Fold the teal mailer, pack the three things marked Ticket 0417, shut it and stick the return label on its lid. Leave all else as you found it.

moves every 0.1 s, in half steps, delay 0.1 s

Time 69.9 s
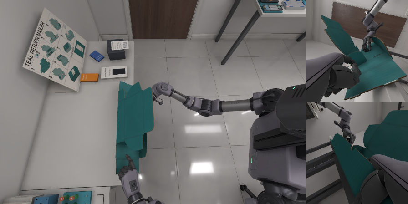C566 R478722325429558461484432428096t516492623i526605624m505606625r484607622l461601604e588721338 L472709249435564540493547412000t533422594i526390622m505460564r489463559l473464555e566726186

L567562473502476510500
L565562477504478512500
L559560487506480511500
L550554498508486511500
L542550507509490509500
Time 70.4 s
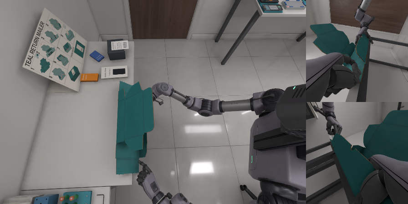C566 R478722325429558461484432429096t516492623i526605624m505606625r484607622l461601604e588721338 L489725245423556529505551414000t533422594i526390622m505460564r489463559l473464555e595736178

L531542517508492509500
L519532527507492507500
L498510537503496504500
L479488536498502500500
L461466520491508497500
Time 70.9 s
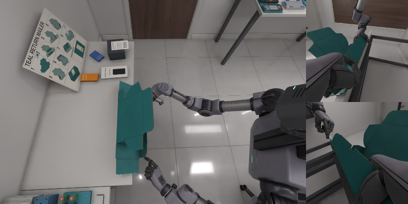C566 R478722325429559461483432429096t516492623i526605624m505607625r484607622l461601604e588721338 L493731253419551528506555417000t533422594i526390622m505460564r489463559l473464555e603744193

L452456504487512494500
L450450504481514493500
L451450512478516491500i500499499
L455452525478516491500
L463458532481512493500
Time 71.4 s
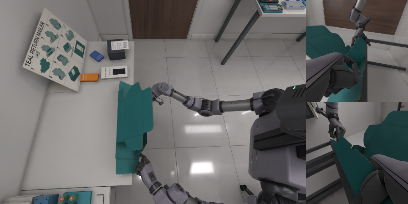C566 R478722325429559461483432428096t516492623i526605624m505607625r484607622l461601604e589721338 L482719256426561528498540408000t533422594i526391622m505460564r489463559l473464555e580739198

L472466541485508494500
L481474548487504496500
L490484550489502498500
L498492551492502499500
L505498544492502499500i500497499
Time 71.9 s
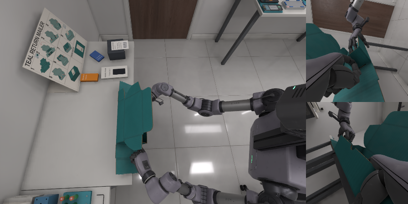C566 R478722325429559461483432428096t516492623i526605624m505606625r484607622l461601604e589721338 L479714269429567524495530405000t533422594i526391621m505460564r489463559l473464555e571736221

L508502535494500499500
L508506525496500499500
L507506519496500499500i500497499
L504502510
L499498504
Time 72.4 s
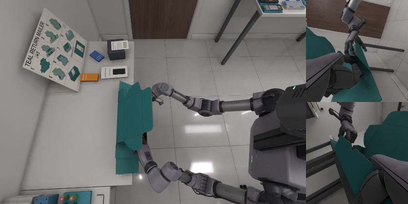C566 R478722325429558461483432428096t516492623i526605624m505606625r484607622l461601604e589721338 L481716276430568522495526403000t533422594i527389621m505460564r489463559l473464555e573736233

Li500499500
hold
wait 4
Li500501500
hold
L490496489
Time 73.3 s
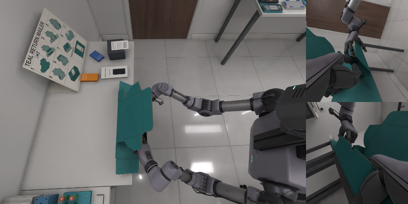C566 R478722325429558461483432428096t516492623i526605624m505606625r484607622l461601604e589721338 L481716276430568522495526403000t533422594i527389621m505460564r489463559l473464555e573736233

L481490473504500499500
L475484457508498499500
L474482453510496500500
L478482453512494500500
L484486450514490502500
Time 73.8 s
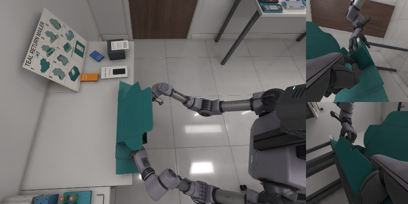C566 R478722325429558461483432428096t516492623i526605624m505606625r484607622l461601604e589721338 L477712267430567525498532405000t533422594i526390621m505460564r489463559l473464555e569735218

L495498446519488505500
L514518447527490506500
Rm500481501 L529534451532492509500
L535542452534492511500
L534548460534494511500
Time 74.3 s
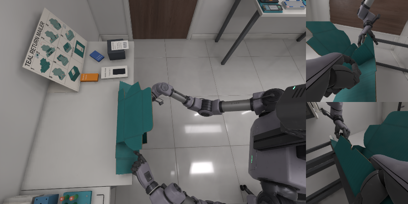C566 R478722325429558461484432428096t516492623i526605624m505606625r484607622l461601604e589721338 L482717254424556533503554416000t533422594i526390621m505460564r489463559l473464555e584739192

L533552466532496513500
L528552473529496514500
L519542481522496511500
L514532486518496509500
L512528488516498510500
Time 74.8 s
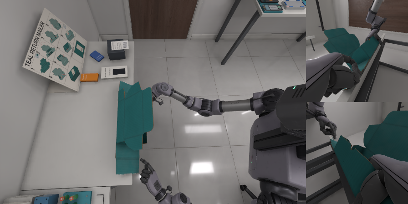C566 R478721325429558461484432428096t516492623i526605624m505606625r484607622l461601604e588721338 L489728248418539542500573431000t533422594i526390621m505460564r489463559l473464555e600737176

L511532490513498508500
Rm500481502 L507526491511498504500
L505520491511500502500
L503516491509500505500
L501514492509500505500
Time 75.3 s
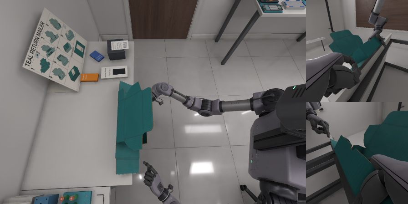C566 R478722325429559461484432428096t516492623i526605624m505606625r484607622l461601604e589721338 L492735246415531543498579439000t533422594i526390621m505460564r489463559l473464555e600731167

L501516492511500504500
L496520490511500504500
L481526493507500505500
L467530495
L461530498
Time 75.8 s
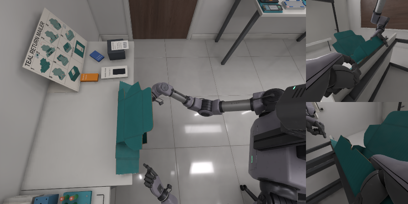C566 R478722325429559461483432428096t516492623i526605624m505606625r484607622l461601604e589721338 L490742245414525545495583445000t533422594i526390621m505460564r489463559l473464555e598734172

L467524497
L479514497500500500500
hold
hold
hold
hold
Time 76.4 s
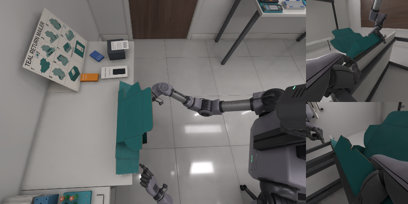C566 R478722325429558461483432428096t516492623i526605624m505606625r484607622l461601604e589721338 L486745245414525545495583445000t533422594i526390621m505460564r489463559l473464555e596735175

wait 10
L483490497502502502500
L473482496503504506500
Rm500481502 L467476497503504508500
L467478497503504506500
L473474498503504506500
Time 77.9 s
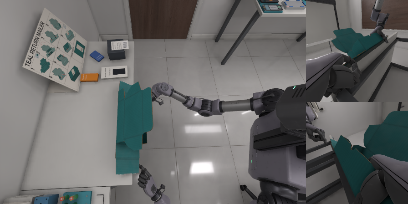C566 R478722325429558461483432428096t516492623i526605624m505606625r484607622l461601604e589721338 L482742245415521548491584447000t533422594i526390621m505460564r489463559l473464555e590735177

L481472497503504504500
L495472497500504502500
L508468497496506501500
L516462499494508501500
L517458503492512501500
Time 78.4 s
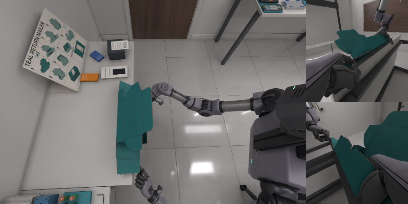C566 R478722325429559461483432428096t516492623i526605624m505606625r484607622l461601604e589721338 L481734245416520551487584447000t533422594i526390621m505460564r489463559l473464555e589732173

L517452507490516502500
L516448510488518502500
L510448515484518501500
L507446519480520499500
L503444522475520498500
